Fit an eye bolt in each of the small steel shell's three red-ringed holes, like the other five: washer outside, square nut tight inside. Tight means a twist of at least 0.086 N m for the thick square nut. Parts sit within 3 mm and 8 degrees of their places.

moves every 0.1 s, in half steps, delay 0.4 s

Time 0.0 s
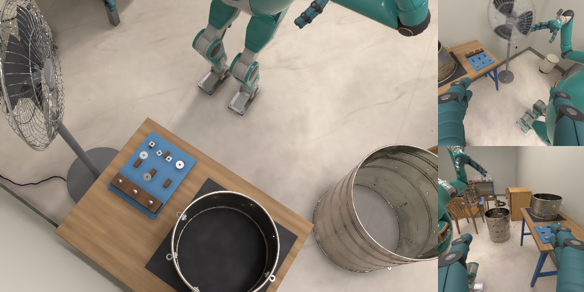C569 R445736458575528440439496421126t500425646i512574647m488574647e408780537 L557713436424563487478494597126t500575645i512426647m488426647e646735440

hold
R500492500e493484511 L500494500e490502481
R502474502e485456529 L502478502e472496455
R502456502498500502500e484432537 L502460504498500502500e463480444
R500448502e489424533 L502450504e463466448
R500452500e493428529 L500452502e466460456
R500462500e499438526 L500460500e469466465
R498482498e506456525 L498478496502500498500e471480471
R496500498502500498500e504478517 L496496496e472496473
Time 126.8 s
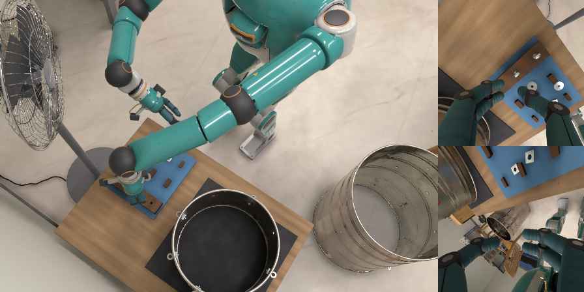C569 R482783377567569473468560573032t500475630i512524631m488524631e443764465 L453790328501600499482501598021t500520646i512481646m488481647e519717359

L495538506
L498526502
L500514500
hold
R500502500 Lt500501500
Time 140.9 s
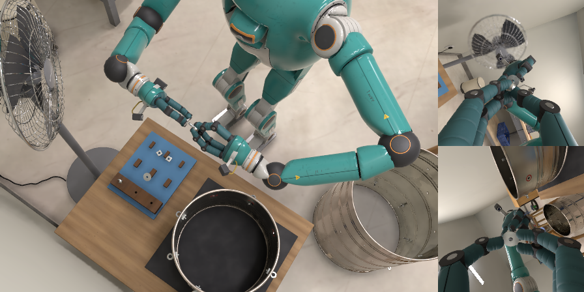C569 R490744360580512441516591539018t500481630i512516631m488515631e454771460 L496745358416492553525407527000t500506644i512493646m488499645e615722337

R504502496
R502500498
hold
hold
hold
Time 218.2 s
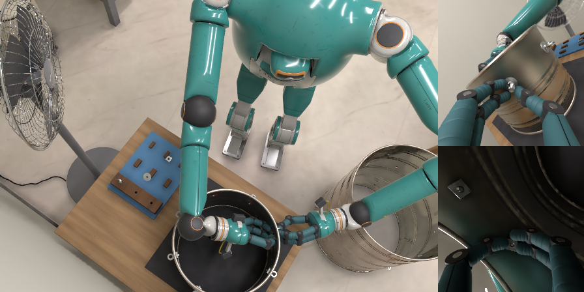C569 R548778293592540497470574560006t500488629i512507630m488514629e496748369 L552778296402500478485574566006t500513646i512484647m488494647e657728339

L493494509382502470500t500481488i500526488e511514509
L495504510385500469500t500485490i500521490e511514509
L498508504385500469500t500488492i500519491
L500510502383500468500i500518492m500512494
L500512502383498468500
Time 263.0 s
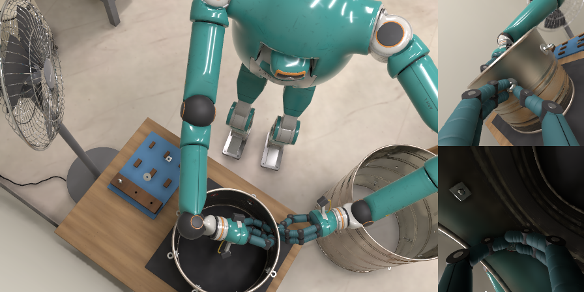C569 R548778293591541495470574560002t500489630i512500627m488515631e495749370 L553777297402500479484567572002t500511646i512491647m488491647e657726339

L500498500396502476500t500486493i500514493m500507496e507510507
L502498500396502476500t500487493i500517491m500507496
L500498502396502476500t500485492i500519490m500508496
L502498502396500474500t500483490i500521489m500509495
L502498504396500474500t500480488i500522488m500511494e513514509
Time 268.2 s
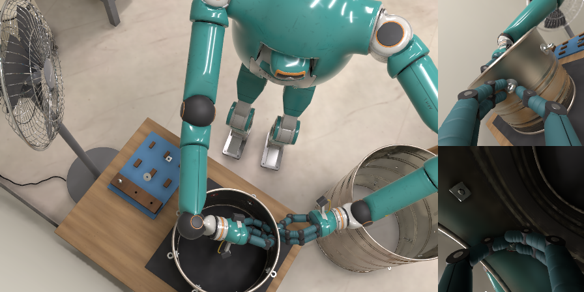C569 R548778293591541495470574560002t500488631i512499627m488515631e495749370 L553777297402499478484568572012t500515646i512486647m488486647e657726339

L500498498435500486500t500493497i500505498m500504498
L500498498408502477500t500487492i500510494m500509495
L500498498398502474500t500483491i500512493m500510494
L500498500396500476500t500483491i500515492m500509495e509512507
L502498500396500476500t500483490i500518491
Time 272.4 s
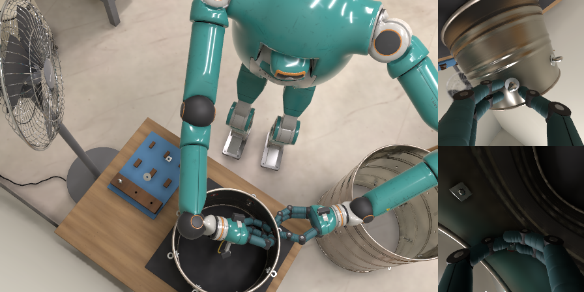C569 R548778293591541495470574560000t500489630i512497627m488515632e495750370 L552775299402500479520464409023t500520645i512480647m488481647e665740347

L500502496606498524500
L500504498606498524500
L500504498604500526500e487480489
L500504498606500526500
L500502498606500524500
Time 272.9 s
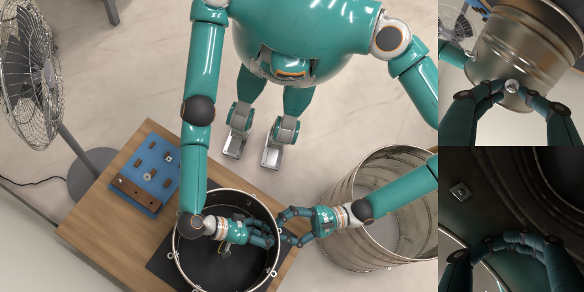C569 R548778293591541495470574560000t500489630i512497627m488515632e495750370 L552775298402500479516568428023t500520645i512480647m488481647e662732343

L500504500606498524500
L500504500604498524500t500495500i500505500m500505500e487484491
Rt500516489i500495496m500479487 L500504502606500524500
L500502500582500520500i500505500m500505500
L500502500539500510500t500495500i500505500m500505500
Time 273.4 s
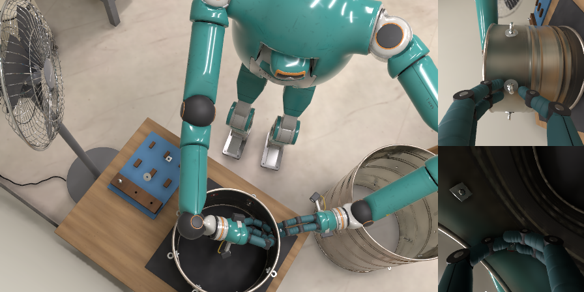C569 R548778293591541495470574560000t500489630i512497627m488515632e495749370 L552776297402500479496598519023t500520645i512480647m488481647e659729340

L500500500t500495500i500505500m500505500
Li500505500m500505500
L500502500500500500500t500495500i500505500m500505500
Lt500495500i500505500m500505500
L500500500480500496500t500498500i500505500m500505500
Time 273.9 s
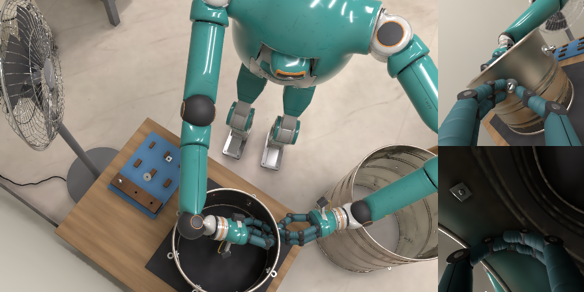C569 R548778293591541495470574560000t500489631i512497627m488515632e495749370 L552777297402500479483564575010t500514645i512486647m488487647e656726339

L500498498447500487500t500498499i500502499m500502499
L500498498424500480500t500491495i500507496m500506496e506506503
L500498498416500480500t500488494i500509495m500508496
L500498498416500480500m500506497
L500498500414500480500t500488494i500512495m500506498
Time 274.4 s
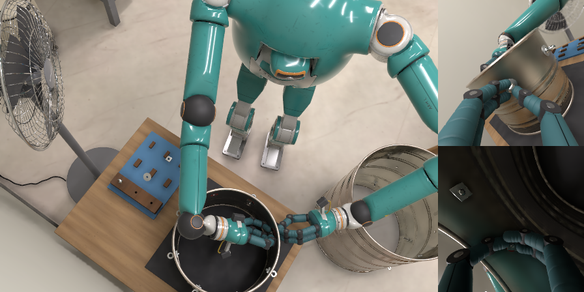C569 R548778293591541495470574560000t500489631i512497627m488515632e495749370 L552777297402499479484568572000t500509646i512492647m488493647e657727339

L500498500416502480500t500485492i500514493e507508507
L500498502416502480500t500484491i500516492m500504498
L500498502433500483500t500482490i500519491m500503498
L500500502469500493500t500480488i500521489m500504498
Lt500479487m500509495
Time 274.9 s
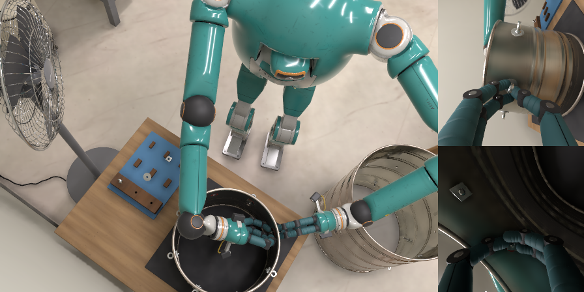C569 R548778293591541495470574560000t500489630i512497627m488515632e495750370 L552776297402500478501600496000t500507644i512492646m488501643e659730341

hold
Lt500478487i500522489m500509495
L500500502482500494500m500509495
L500498502447500487500e504502502
L500498504424500480500
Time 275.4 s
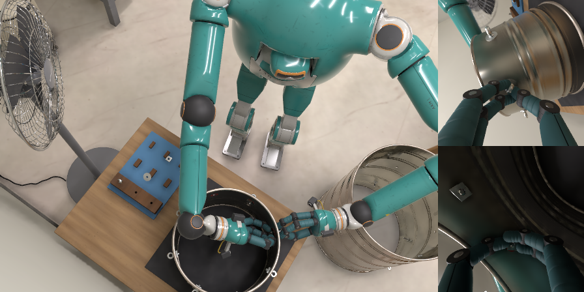C569 R548778293591541495470574560000t500489630i512497627m488515632e495749370 L552776297402499479508591459000t500506644i512492646m488503642e660732342

L500498504416500480500
L500498504433500483500
L500500504467500491500
L500500502
hold
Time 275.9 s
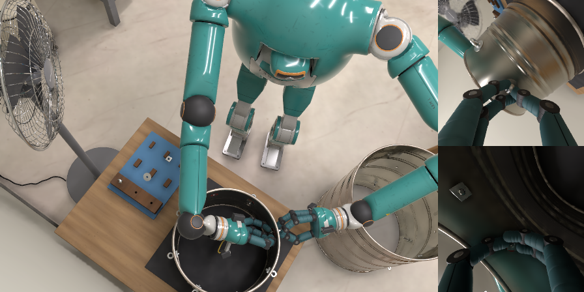C569 R548778293591541495470574560000t500489631i512497627m488515632e495749370 L552775297402500479516565426000t500506644i512492646m488504642e661732342

hold
L500500504465500493500
L499498506429500485500
L499498506416500480500i500523488e509516511
L499498506420500480500
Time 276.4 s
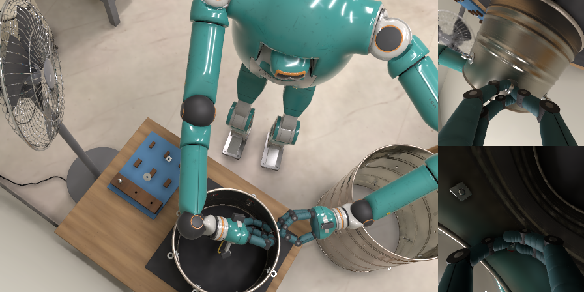C569 R548778293591541495470574560000t500489631i512497627m488515632e495749370 L552775297402500479519546413000t500506644i512492646m488504642e662734343

L499500506449500489500t500477485i500522488
hold
Li500522489
hold
L500500504496500500500
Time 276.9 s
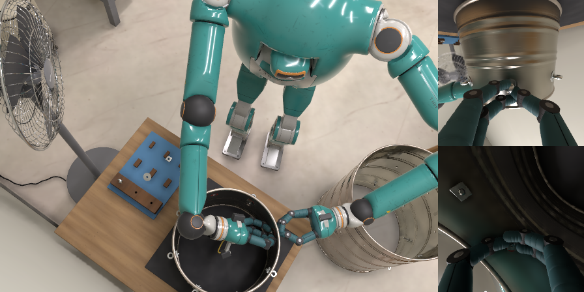C569 R548778293591541495470574560000t500489630i512497627m488515632e495749370 L552775298402500479521485403000t500506644i512492646m488504642e664737345

L499500506469500493500
L499500508439500486500
L499502508423500482500e507520511
L499502508425502483500
L499502508453502489500
hold
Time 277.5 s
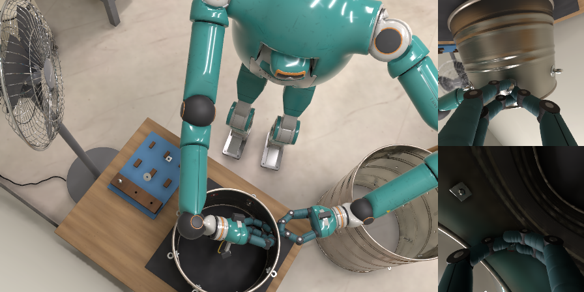C569 R548778293591541495470574560000t500489630i512497627m488515632e495749370 L552775298402500479521472406000t500506644i512492646m488504642e664739346

hold
L499502506500500502500
hold
hold
L497502506486502497500
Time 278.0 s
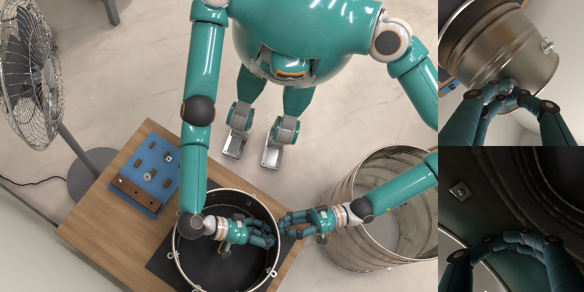C569 R548778293591541495470574560000t500489630i512497627m488515632e495750370 L552775298402500478515429432000t500506644i512492647m488504642e665742348

L497502508473502493500
L497502508467500493500
Rt500516490m500479486 L497502508469500493500
L499502508480502496500
hold
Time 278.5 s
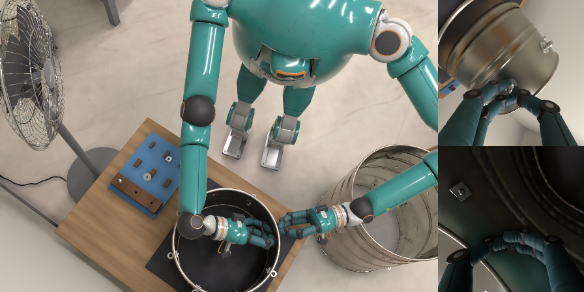C569 R548778293591541495470574560000t500489630i512497627m488515632e495750370 L552775298402500478514423437000t500506644i512492647m488504642e666743349

hold
L497504508486500499500
L497504508471502493500
L497504508465502493500
L497506508467502493500
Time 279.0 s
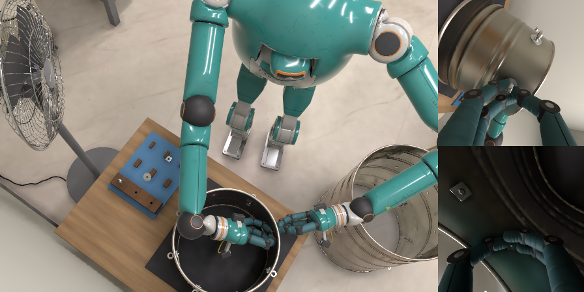C569 R548778293591541495470574560000t500489631i512497627m488515632e495750370 L552775299402500478510413452000t500507644i512491647m488504642e666745350

L497506508478500496500
L497504506
hold
L497504506500502500500
hold
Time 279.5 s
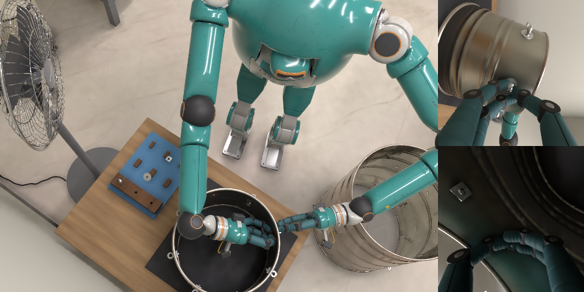C569 R548778293591541495470574560000t500489631i512497627m488515632e495750370 L552775299402500478506404474000t500507644i512491647m488505641e666747351

hold
L497506506486502497500
L497506506473502493500
L497506506480500494500
L497506506492500497500
hold
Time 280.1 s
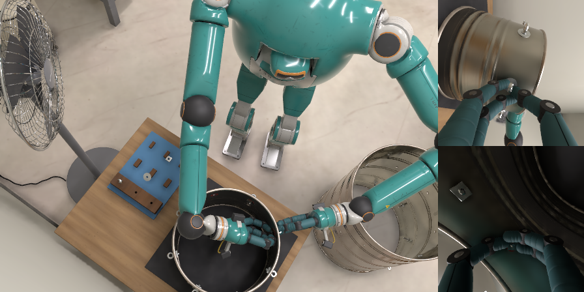C569 R548778293591541495470574560000t500489631i512497627m488515632e495750370 L552775299402500478505402482000t500507644i512490647m488505641e666748352

hold
L497506506488502497500e498500498
L495506506477502494500
L495506506482502496500
Li500526486
hold
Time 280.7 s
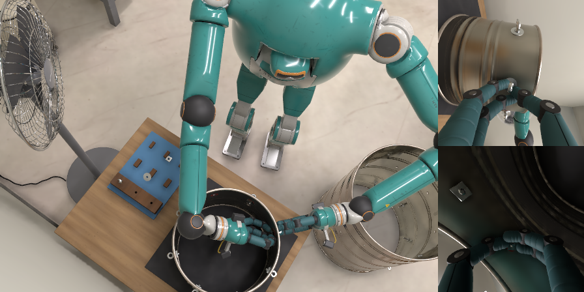C569 R548778293591541495470574560000t500489631i512497627m488515632e495750370 L552775299402500478502400492000t500507644i512490647m488505641e667749352

hold
Rt500508495i500497498m500488493 L498504504510500503500t500487494i500514495m500504498
Rt500499500i500499500m500499500 L498504504520500504500t500499500i500501500m500501500
Rt500498500i500502500m500501500 L496504504516502504500t500502500i500499500m500499500
R498500498t500497500i500503500m500503500 L496504504t500502500i500497500m500497500
R496500498497504506500t500496500i500504500m500505500 L498504504t500503499i500495500m500496500
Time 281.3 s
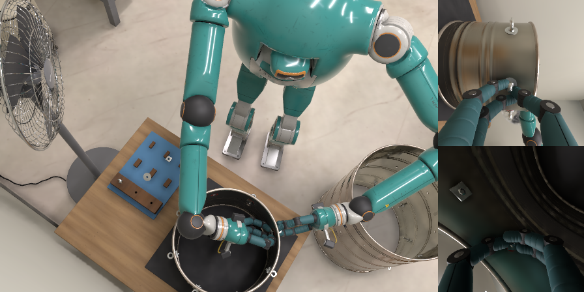C569 R548778293591541495470574560000t500489631i512497627m488515632e495750370 L552775299402500478500400502000t500507644i512489647m488505641e667749352

R492496499495506514500t500493500i500512501m500508500 L502502504502500500500t500507500i500491500m500486502
R486488499494508516500t500492499i500517502m500508499 L510500505t500509500i500488499m500483503
R480472496494510516500i500517503m500503499 L520500504t500509500i500494499m500482504
R471458493492510519500t500497499m500498499 L528500505t500505500m500487503
R465444493492510519500 L533500507i500501500
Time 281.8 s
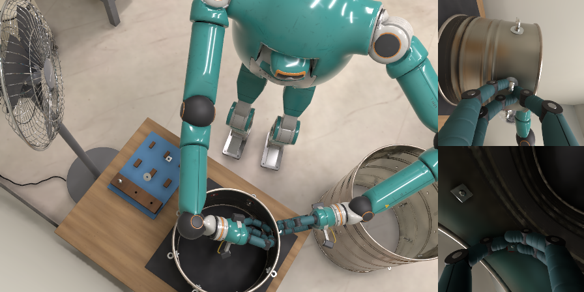C569 R547779292590544493469574560007t500485631i512501627m488518632e494753372 L552776300402500479502400493001t500512645i512486647m488502642e667749352

R465428493495506512500 L539500510m500496501
R467418493500502504500 L543500510
R471420493 L541500508
R477434494500500500500 L533502507e519480512
R480450496 L525502507
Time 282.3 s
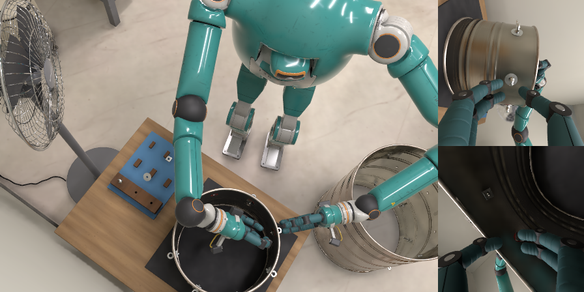C569 R540768291580557482462572558024t500479629i512519630m488521631e488753373 L559776301402500478502400492023t500521645i512479647m488482646e672746356

R486462497 L520500506
R494482497
R498494500
hold
hold
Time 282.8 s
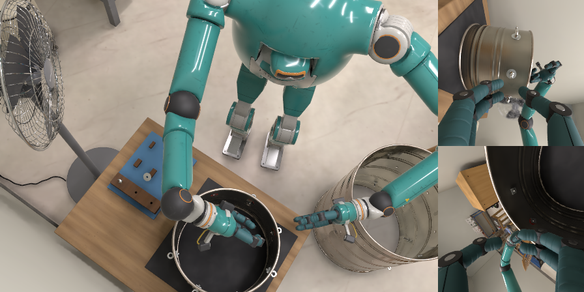C569 R533750289580557482462572558024t500478630i512519630m488521631e485742370 L568776303402500478502400492024t500521645i512480647m488481646e677742359

hold
L500496502500502500500
L493486507496506502500
L484472517494510503500
L477460526491516505500e496496496
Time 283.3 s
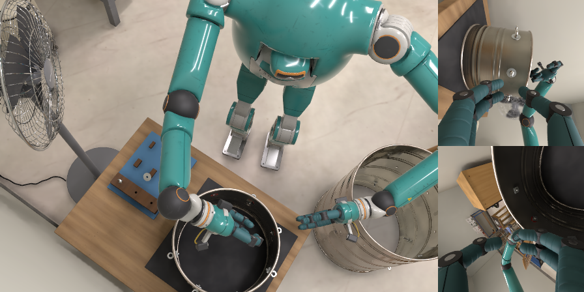C569 R532749289580557482462572558024t500478630i512519630m488521631e484742369 L569776304402500478502400492024t500521645i512480647m488481646e677742359

L472450535487522505500e497496494
L469442547483528504500e495492489
L468434557480534504500e493488487
L469432567478540502500e491484487
L473438576476542498500e491482485
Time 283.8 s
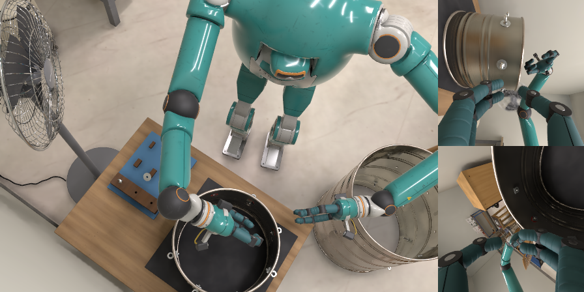C569 R532748289580557482462572558024t500478630i512519630m488521631e485742369 L565769308401496488504400498024t500521645i512480647m488481646e677741358

L480448582473544491500e491482485
L488456585469544487500e491480485
L494466582466544481500e489478485
L503482573462540474500e489478485
L510496557461534470500e489476485
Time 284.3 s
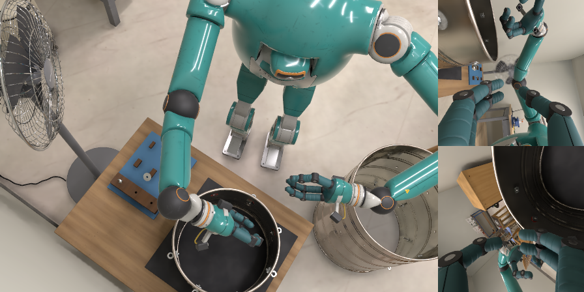C569 R532749289580557482462572558024t500478630i512519630m488521631e485742369 L557752327403497523507402516024t500521645i512480647m488481646e675738355

L516506542457528466500e489476485
L520508524453520463500e489476485
L524510504454512461500e491476487
L523510486453504463500e491476489
L523502472451496467500e493476491
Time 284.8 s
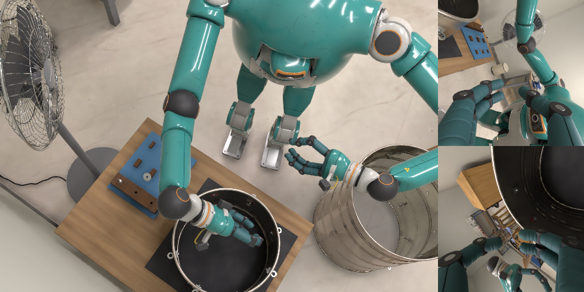C569 R532749289580557482462572558024t500478630i512519630m488521631e485742370 L559748347420530551497412548024t500521645i512480647m488481646e673732351

L522498462453490471500e493478491
L520490456456486476500e491480491
L519480454460484480500e493480493
L514476455463482484500e496480496
L512476459467484489500e496486496
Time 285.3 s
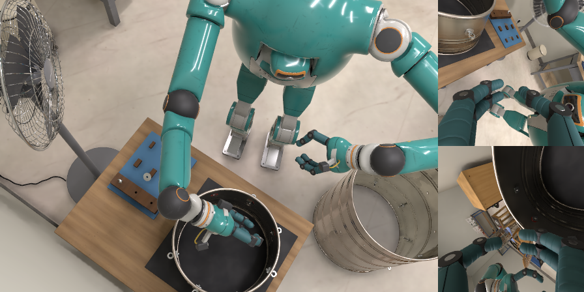C569 R532749289580557482462572559024t500478630i512519630m488521631e485742369 L566751343441576527474450583024t500521645i512480647m488481646e670724348

L511476467473486493500e496490498
L508482475480488496500e498494498
L506486484488492497500e498494498
L503494492494496499500
L500496498
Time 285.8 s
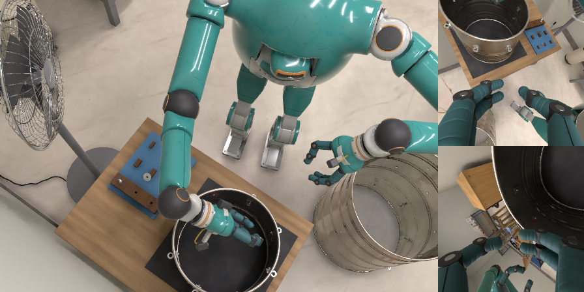C569 R532749289580557482462572558024t500478630i512519630m488521631e485742370 L570745331450586491456483588024t500521645i512480647m488481646e669720347

hold
hold
R496484504498492504500t500501500 L500490502502498498500
R491470507495484508500m500498500 L498480504502496498500
R489464507493484509500t500501500 L497478506502496498500
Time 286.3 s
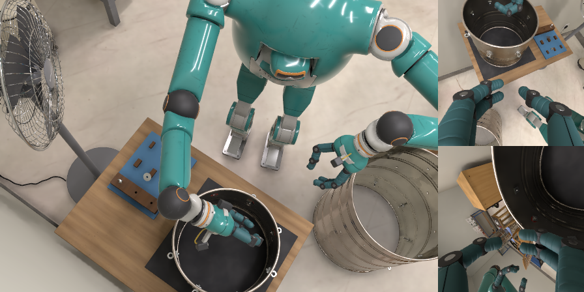C569 R532749289580557482462572558024t500478630i512519630m488521631e485742369 L571743328451586484452489587024t500521645i512480647m488481646e669719347

R489474507495486510500m500499500 L497482506504498498500
R493482505495490506500 L500488502502498498500
L500494500
R500498500
hold
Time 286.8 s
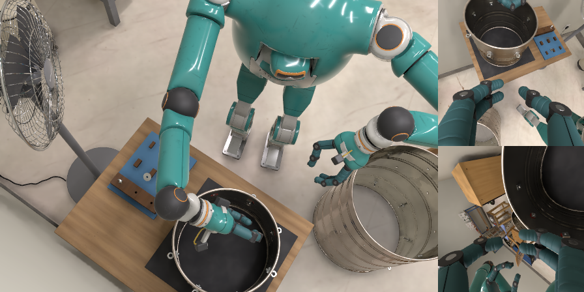C569 R531743291578561487453571552023t500479630i512519630m488519631e484736368 L571740329453587484450488586024t500521645i512480647m488481646e668717345

hold
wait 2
B501500497
B504501487
B508502472
R498502498 B513503457
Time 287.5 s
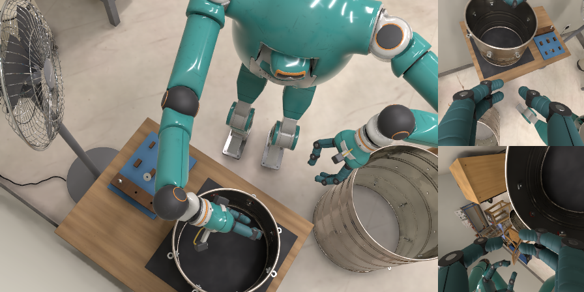C569 R530741291578562489450571549023t500480629i512519630m488519631e484733367 L571739329453587484450488586024t500521645i512480647m488481646e667717345

B517503446
B520503437
B521503431
B522503427
B522504428
